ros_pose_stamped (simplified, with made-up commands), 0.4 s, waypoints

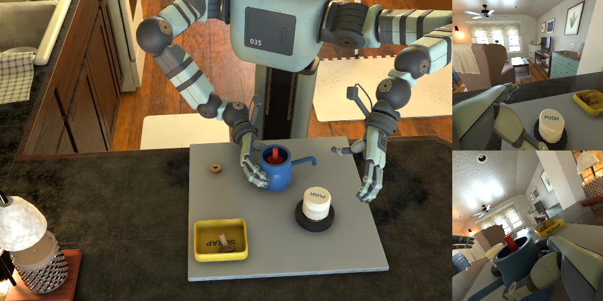R 498 174 967, 22 96 -16, 98 -22 2, 73, tips 12 -4 105, 17 83 105, 3 81 107, -11 81 103. L 542 334 1046, 40 -59 -70, -82 -57 0, 81, tips 13 30 91, 18 -109 90, 4 -109 92, -11 -109 90. Base. Camera 1273 393 1799, -66 -29 -69, -38 93 -3
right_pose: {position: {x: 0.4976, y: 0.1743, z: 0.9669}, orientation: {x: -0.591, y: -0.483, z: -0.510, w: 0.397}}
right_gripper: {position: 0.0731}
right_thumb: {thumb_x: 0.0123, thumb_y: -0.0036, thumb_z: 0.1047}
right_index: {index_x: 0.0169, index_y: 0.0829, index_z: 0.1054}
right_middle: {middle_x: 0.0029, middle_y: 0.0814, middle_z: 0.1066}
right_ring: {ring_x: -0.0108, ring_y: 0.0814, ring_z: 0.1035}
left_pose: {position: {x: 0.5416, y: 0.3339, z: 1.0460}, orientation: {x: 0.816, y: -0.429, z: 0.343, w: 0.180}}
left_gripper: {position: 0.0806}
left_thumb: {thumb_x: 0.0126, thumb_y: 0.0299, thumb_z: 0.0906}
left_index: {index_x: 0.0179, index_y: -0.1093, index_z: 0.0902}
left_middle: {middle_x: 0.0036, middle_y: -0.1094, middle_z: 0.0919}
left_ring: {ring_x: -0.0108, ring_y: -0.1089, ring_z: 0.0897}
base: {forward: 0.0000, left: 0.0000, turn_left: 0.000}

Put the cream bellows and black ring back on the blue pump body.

right_pose: {position: {x: 0.4977, y: 0.1745, z: 0.9669}, orientation: {x: -0.591, y: -0.484, z: -0.509, w: 0.397}}
right_gripper: {position: 0.0581}
right_thumb: {thumb_x: 0.0116, thumb_y: 0.0245, thumb_z: 0.1058}
right_index: {index_x: 0.0149, index_y: 0.0679, index_z: 0.1072}
right_middle: {middle_x: 0.0049, middle_y: 0.0676, middle_z: 0.1057}
right_ring: {ring_x: -0.0099, ring_y: 0.0752, ring_z: 0.1042}
left_pose: {position: {x: 0.5601, y: 0.3116, z: 1.0118}, orientation: {x: 0.816, y: -0.430, z: 0.342, w: 0.179}}
left_thumb: {thumb_x: 0.0126, thumb_y: 0.0200, thumb_z: 0.0986}
left_index: {index_x: 0.0178, index_y: -0.1000, index_z: 0.0978}
left_middle: {middle_x: 0.0037, middle_y: -0.1007, middle_z: 0.0987}
left_ring: {ring_x: -0.0107, ring_y: -0.0993, ring_z: 0.0967}
base: {forward: 0.0001, left: 0.0000, turn_left: 0.000}
